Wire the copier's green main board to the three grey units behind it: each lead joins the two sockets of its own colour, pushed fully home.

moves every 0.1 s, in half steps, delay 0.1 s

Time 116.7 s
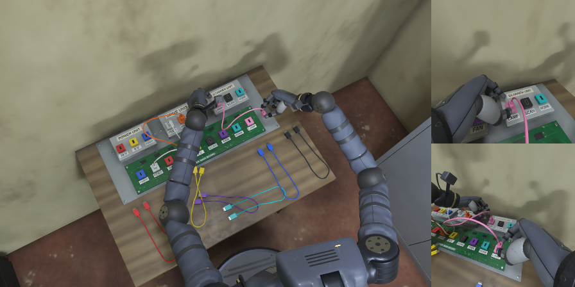C569 R551836409447580471452500588002t515536624i516561625m507545563r490543556l478542551e636830346 L503849426550581530551500414013t516473624i516434626m507456569r490460562l478460555e474823313

R482506507498502504500 L506438463i499500500m499499503r500500502l500500502
R481506509 L517454448497502501500m500500502r500500502
R479508508498500504500 L522472435m500499502
R481516509500500504500 L526488426500504500500r500499501l501500501
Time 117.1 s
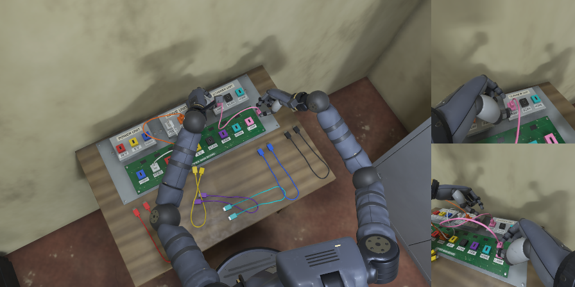C569 R546838411445578471452500588002t515536624i516561625m507545563r490543556l478542551e632831346 L503836418549582528550500413013t515473625i515433626m506457573r490461564l478460559e467822309

R482526507 L530496423500504500500r500499501e468522464
R484542506499500502500 L531500422497502501500
R486552507 L531500422497502501500
R489554504499502502500 L528500427l500501500
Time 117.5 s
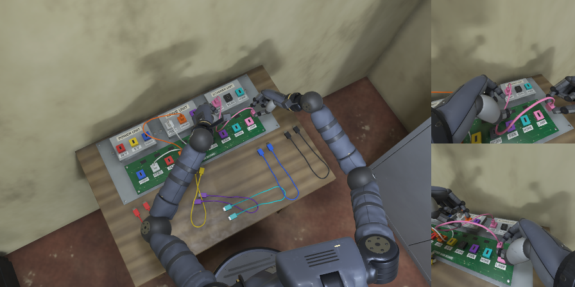C569 R542844413443577470452499588002t515536624i516561625m507545563r490543556l478542551e629833346 L510834401549583528549500413013t515473625i515433626m506456574r490460566l479460560e461827302

R495548502 L527500435498504499500
R497532501t505532484i507466481 L519500452
R500516500 L511500470
R502508501 L505500485499502502500t499503500
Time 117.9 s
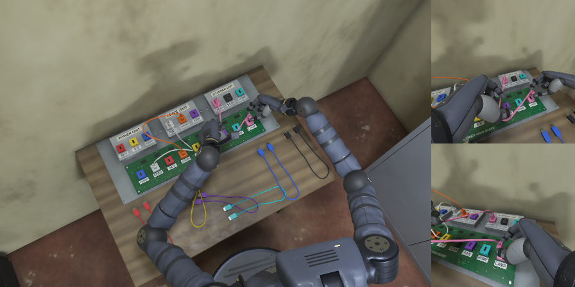C569 R540854413442576470453499588002t515535624i516560625m507545563r490543556l478542551e627836344 L515834387550583526547500412011t516471625i515433626m506456574r490460566l478461560e458831296

hold
hold
hold
hold
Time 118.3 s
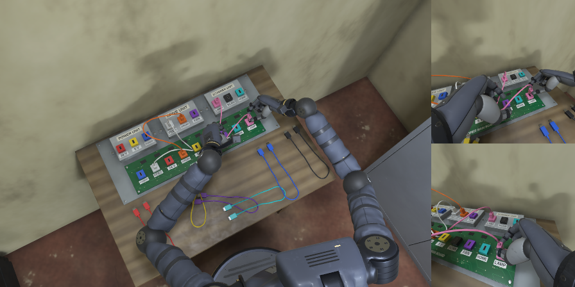C569 R541855413442576470453499588002t515535624i516560625m507545563r490543556l478542551e627836344 L516834385549583526547500412014t515474625i515433626m506456574r490460566l478461560e457831295

hold
Lt500499500
hold
hold
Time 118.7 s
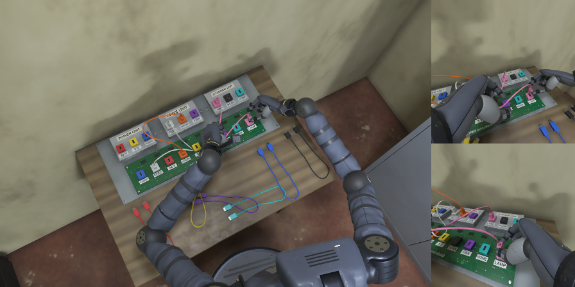C569 R540855413442576470453499588002t515535624i516560625m507545563r490543556l478542551e627836344 L516834385549583526547500412014t515474625i515433626m506456574r490460566l478461560e457831295

hold
hold
hold
hold
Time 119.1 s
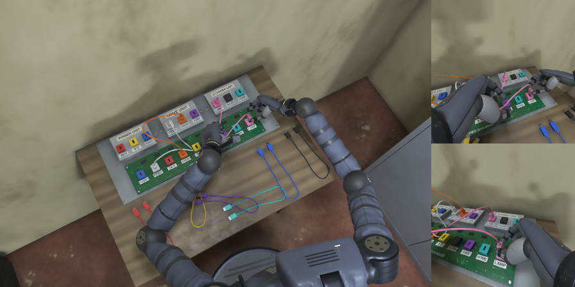C569 R540855413442576470453499588002t515535624i516560625m507545563r490543556l478542551e627836344 L516834385549583526547500412013t515473625i515433626m506456574r490460566l478461560e457831295

hold
R502508501
R503516499
R503516499502500501500
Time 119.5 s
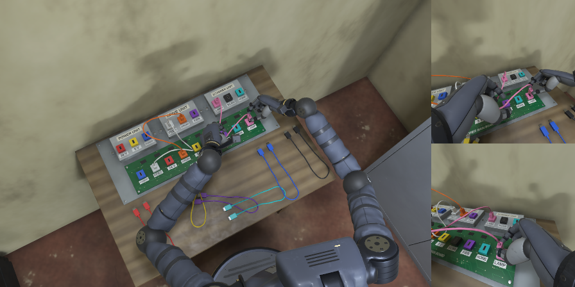C569 R541855413443576470453499588002t515535624i516560625m507545563r490543556l478542551e627837343 L516834385549583526547500412013t515473625i515433626m506456574r490460566l478461560e457831295

R502514501
R502512501
R501510498
R501512498
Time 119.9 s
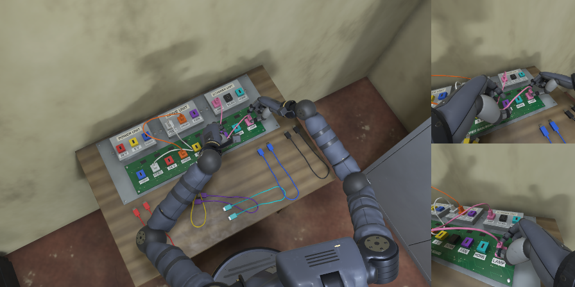C569 R541858414442576471453498588002t516535624i516560625m507545563r490543556l478542551e627838342 L516834385549583526547500412013t515473625i515433626m506456574r490460566l478461560e457831295

R501512498
R501512498
R499512497499500497500
hold
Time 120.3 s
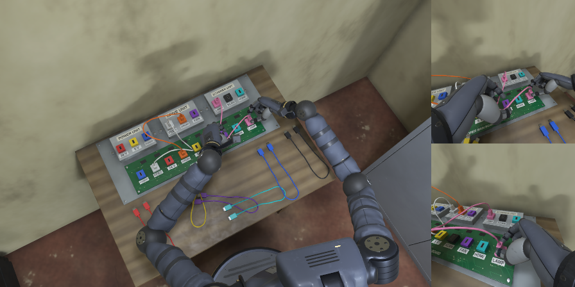C569 R541859414442576472453497588002t517535624i516560625m507545563r490543556l478542551e627838342 L516834385549583526547500412013t515473625i515433626m506456574r490460566l478461560e457831295

hold
hold
R502516496498498499500
R502520496497496501500
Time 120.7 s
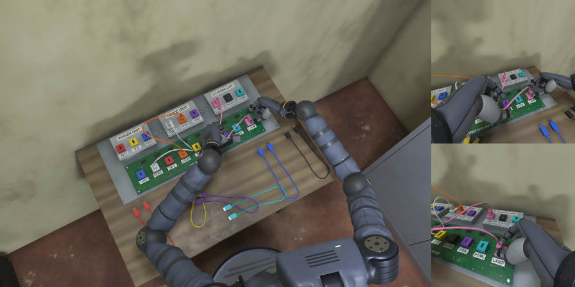C569 R541859414442576472453497588002t517535624i516560625m507545563r490543556l478542551e627838342 L516834385549583526547500412013t515473625i515433626m506456574r490460566l478461560e457831295

R502526496497494501500
R501530494498494499500
R501532494t501532485
R500536496
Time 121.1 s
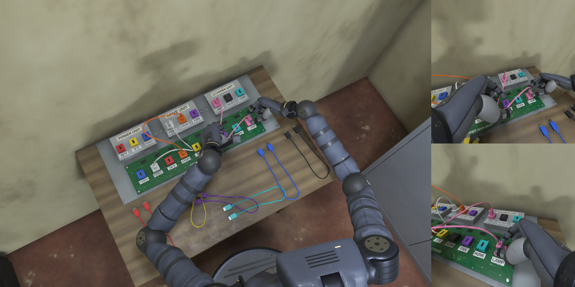C569 R541860413441575470450496587002t518535624i516560625m507545563r490543556l478542551e626838342 L516834385549583526547500412013t515473625i515433626m506456574r490460566l478461560e457831295

Rt502534483i506467483
hold
hold
hold
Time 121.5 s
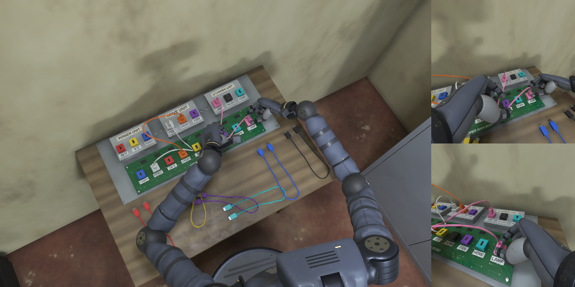C569 R542861414441575470450496587002t518535624i516560625m507545563r490543556l478542551e626839342 L516834385549583526547500412013t515473625i515433626m506456574r490460566l478461560e457831295

hold
R499516497t500518493i502482493 L499500502497502501500t500502500i500499500
R498506499t499500500i500499500 L499498502497504503500
R497506501t500499500i500501500 L500496500495508506500
R498506499t501498500i501503500 L502494496494514508500
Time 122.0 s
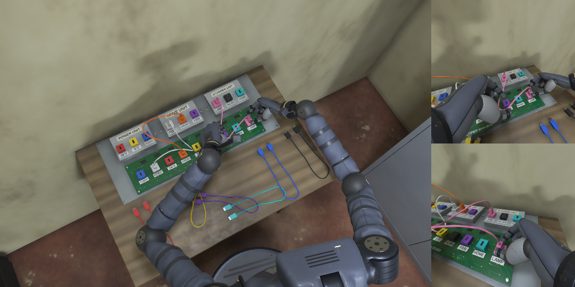C569 R541861414442575469450497586004t517533624i516561625m507545563r490543556l478542551e626838342 L516833385548584523545499411015t515475625i515432626m506456574r490460566l478461560e457830296

R502498501t500498500i500504500 L501492494491516509500
R505490502t499494500i500505500m500500502r500499502l500499501 L499490493491518511500
R514476508503496497500t498494500m500499506r500500504l501498505 L501490494491518511500
R521462512505492494500t498496500i499501500m500500507r500499504l500499504 L501488494491518511500
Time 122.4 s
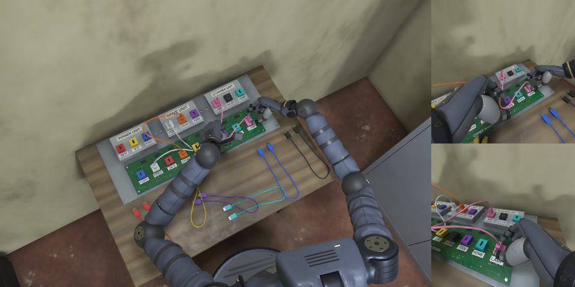C569 R542860414443576469449497586011t518529624i516566625m507545564r490542557l478541551e626838343 L516832383544589512533496406016t515475625i515432626m506456574r490460566l478461560e456826298

R524444511509488491500t498499500m500500506r500499503l501498504e515462524 L501490494491520509500
R522432505513482486500m500500502r500497504l500499504 L501492494490520509500
R516422498516476483500m500500502r500498504l501499504 L501490492490520509500
R509422489518474484500m500500502r500499504l500501503 L500490491490520507500
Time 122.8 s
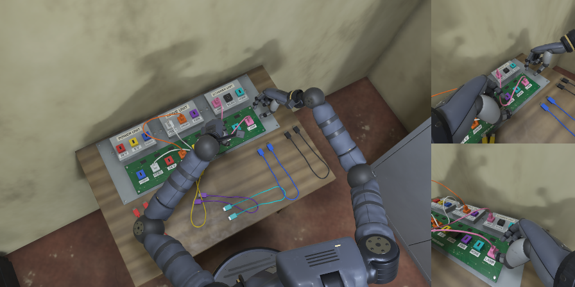C569 R548847416453583470440495580014t515527624i515567625m507544570r490540563l478539557e629830348 L516830381538593499519491402016t515475625i515432626m506456574r490460566l478461560e456821302

R506436483518472484500l500500502 L499492493491520505500
R504456482518472484500m499500502l500500501 L501490494491520505500
R504478482520472485500m499500502r500500501 L501490492492522503500
R504496480521472487500 L501492492492522503500
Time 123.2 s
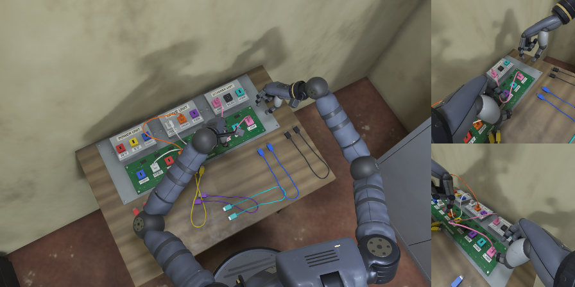C569 R549835413470592474424493564013t515527624i515567625m506544572r490540565l478539560e629822352 L516827379533593487504484401016t515475625i515432626m506456574r490460566l478461560e457817304

R505506478520472489500m500500502 L501492494492522503500
R505506478520472489500 L501492494493522501500
R505506478522472490500 L501490494496522500500
R505506478523472493500 L500490491496522500500e499484506
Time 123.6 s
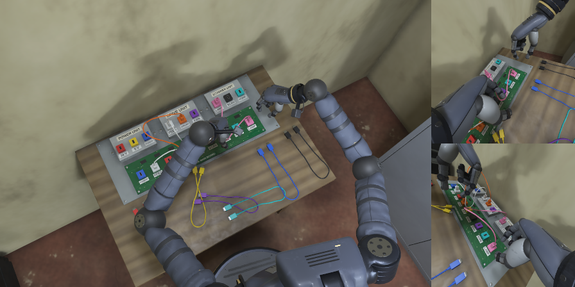C569 R551836409483597485411491545013t515527624i515567625m506544574r490540566l478539560e630821352 L516826377528593476487479403016t515475625i515432626m506456574r490460566l478461560e458814307

R506508476522472495500 L500492491494522499500
R506506476522472495500 L500492491496522498500
R508506477524472495500 L501492492497522497500
R508506477526474496500 L501490492497524497500
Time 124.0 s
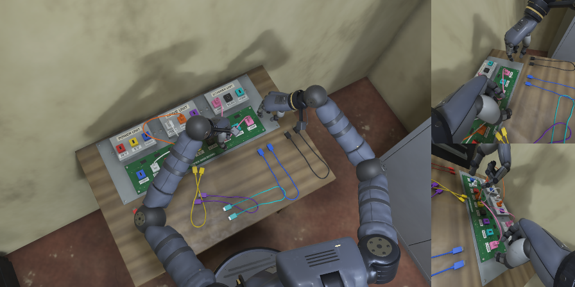C569 R553837404489599500403489523013t515527624i515567625m506544574r490540566l478539560e634822351 L515824375524592469470476407016t515475625i515432626m506456574r490460566l478461560e458811308

R508506477525474498500 L500490491498524495500
R508508477525474498500 L500492491500522496500
R508508477526476501500 L500492491500522496500
R508508477528476501500 L500490491501522494500
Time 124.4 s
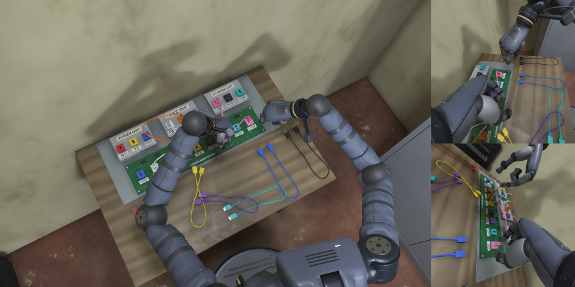C569 R554839400489598518401489501013t515527624i515567625m506544574r490540566l478539560e639824348 L515822373521591464453477415016t515475625i515432626m506456574r490460566l478461560e459810309

R510508478528476501500 L500492491501522492500
R510508478528478501500 L500492491503522493500
R508508477529480504500 L500490491503522493500
R508508477531480505500 L500490489503522493500
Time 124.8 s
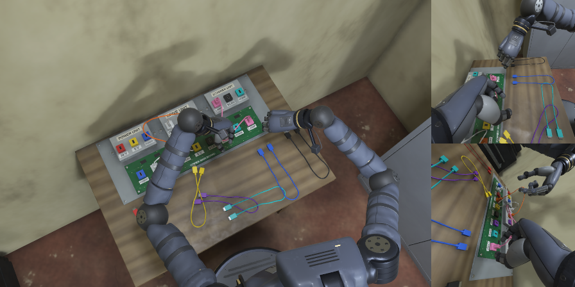C569 R556841396483591537402489481013t515527624i515567625m506544574r490540566l478539560e646828344 L515820371520590462438481424016t515475625i515432626m506456574r490460566l478461560e460810309

R510508478531482505500 L500492489505520494500
R510510478531484505500 L500492491508520492500
R510518478532484506500 L500490491508520492500
R510526478534484507500 L500492489506520492500
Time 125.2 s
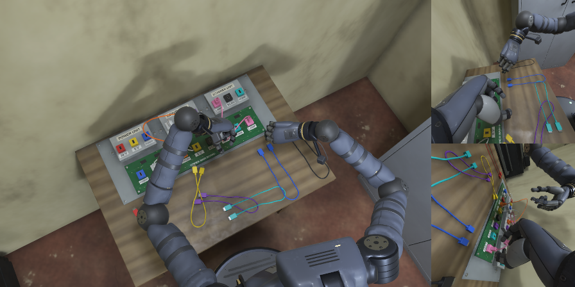C569 R558842391473579555407492465013t515527624i515567625m506544574r490540566l478539560e654831337 L515818369519591463426488434016t515475625i515432626m506456574r490460566l478461560e460811310

R510542478532488506500 L500492489506520492500
R508558482531490505500 L498490490508518492500
R507566484526492505500 L500492491508514492500
R507562485520494504500 L500494491506510496500
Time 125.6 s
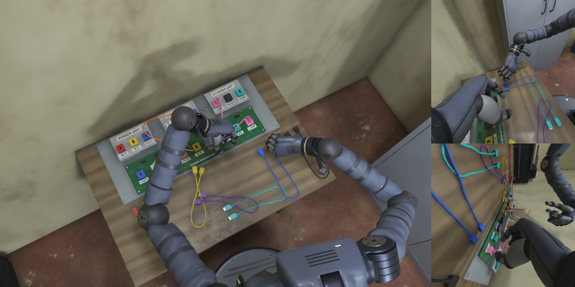C569 R560852388464563569410498455013t515527624i515567625m506544574r490540566l478539560e662835326 L515816367519592465417496445016t515475625i515432626m506456574r490460566l478461560e460811310

R505548489510496502500 L499494493503506497500
R502530495504498500500 L499496497501504498500
R501514498
L500500500
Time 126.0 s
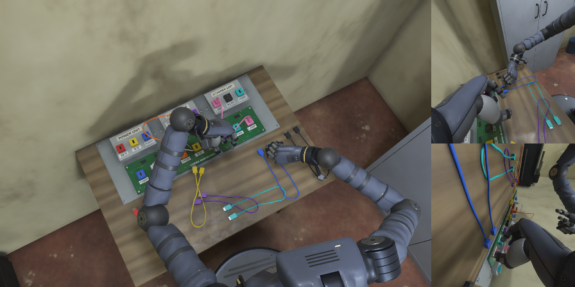C569 R561861386461556573412500453013t515527624i515567625m506544574r490540566l478539560e665838320 L515815366519592466414499449016t515475625i515432626m506456574r490460566l478461560e460812309

hold
hold
hold
R500508500
R500518500
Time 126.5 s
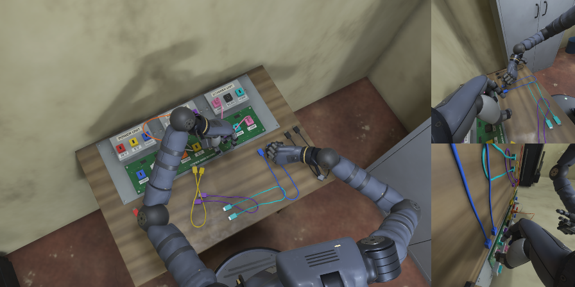C569 R561861386462557573412500453013t515527624i515567625m506544574r490540566l478539560e665838320 L515815366519592466414499449016t515475625i515432626m506456574r490460566l478461560e460812309

R503528499499498502500
R503534499
R502530501
R500518500
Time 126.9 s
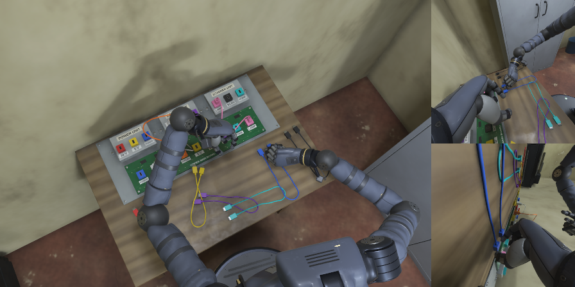C569 R561868386460557572412499452013t515527624i515567625m506544574r490540566l478539560e665839319 L515815366519592466414499449016t515475625i515432626m506456574r490460566l478461560e460812309

R500510500
hold
hold
Rt501504500i500497500
Rt501505500i500496500
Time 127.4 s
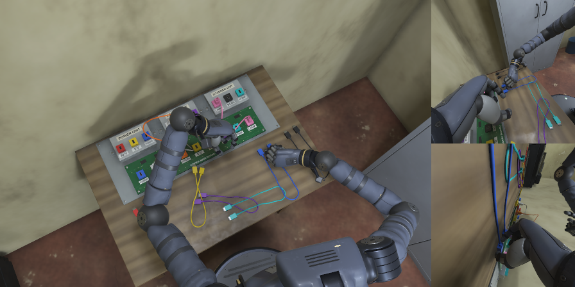C569 R561870386461557572412499452013t514527624i515567625m506544574r490540566l478539560e664840318 L515815366519592466414499449016t515475625i515432626m506456574r490460566l478461560e460812309

Ri500496500
Rt500505500i500496500
Rt500505500i500495500
Rt501505500
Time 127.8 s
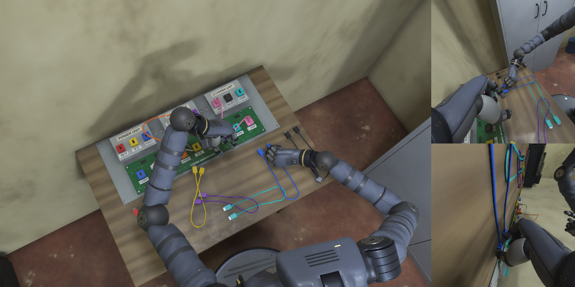C569 R561870386461557572412499452006t514532625i515563625m506544574r490540566l478539560e664840318 L515815366519592466414499449016t515475625i515432626m506456574r490460566l478461560e460812309

Rt501506498i501494498
R500500500t502518493i503482493m500500497r500501498l501501498
Rt503520492i504480492r500500497
Rt502516494i503484494m500500497r500500497l501500497
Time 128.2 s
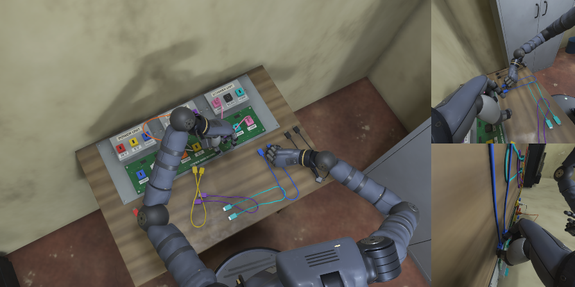C569 R561870386460557572412499452003t515534624i515561625m506544573r490540565l479539559e664840318 L515815366519592466414499449016t515475625i515432626m506456574r490460566l478461560e460812309

Rt502515495m500500497r500500497l501500497
Rt502518493i502481492m500500497r500500497
Rt502515495i502484494m500500497r500500497l500500498
Rm500500497r500500497l500500498
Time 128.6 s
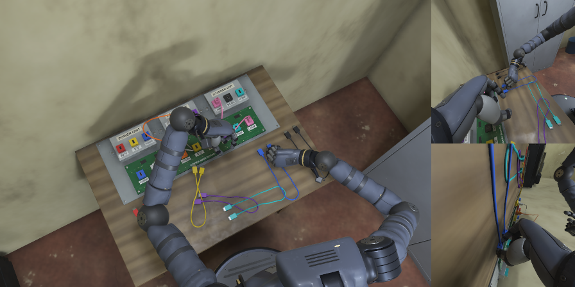C569 R561870386460557572412499452003t515534624i516561625m506544569r490540561l479540555e664840318 L515815366519592466414499449016t515475625i515432626m506456574r490460566l478461560e460812309

R500494500m500500497l500500498 L503498499
R500484500m500500497r500501497l500501498 L506498501
R498468499 L510500502
R496454498501498498500m500500497l500501498 L514500504
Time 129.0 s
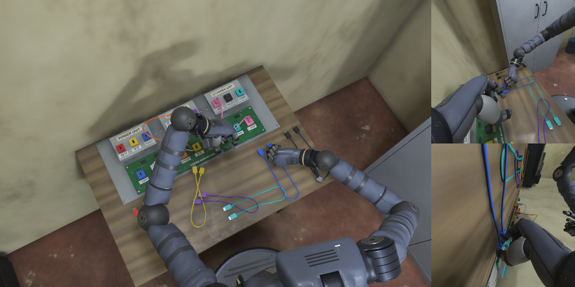C569 R561867386460557572412499452003t515534624i516560625m506544566r491541558l479540553e664839319 L516815366519592466414499449016t515475625i515432626m506456574r490460566l478461560e460812309

R495438498r499501499 L515500505
R495428498501498498500 L517500506
R500420500503498497500 L517500506
R508416501504496495500m500501499r500501499l500501499 L518500504
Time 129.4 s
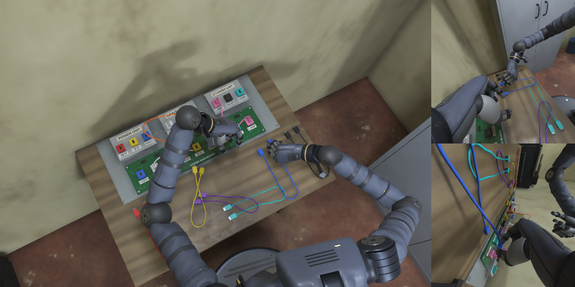C569 R560853385460556572413501451003t515534624i516560625m506544563r490541557l478541551e665836322 L519815367519592466414499449016t515475625i515432626m506456574r490460566l478461560e462812311

R516416503504496495500 L518500504
R524416504503496497500 L518500504
R532418508502496496500 L517500506
R535416509503496497500 L519500506
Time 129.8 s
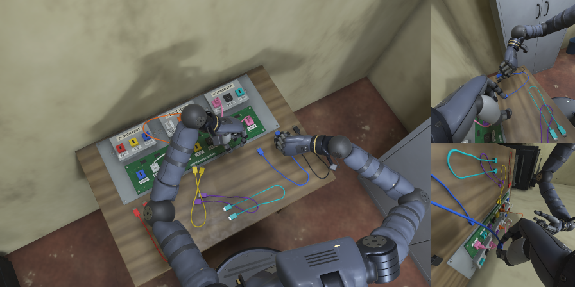C569 R564834386460555573414505449004t515534624i516560625m506545563r490542556l478542550e668828327 L523815368519592466414499449016t515475625i515432626m506456574r490460566l478461560e465812312

R537418510504494495500 L519500506
R535418509504494495500 L518500504
R529416509503496497500 L518498504
R522418505503496497500 L517498506
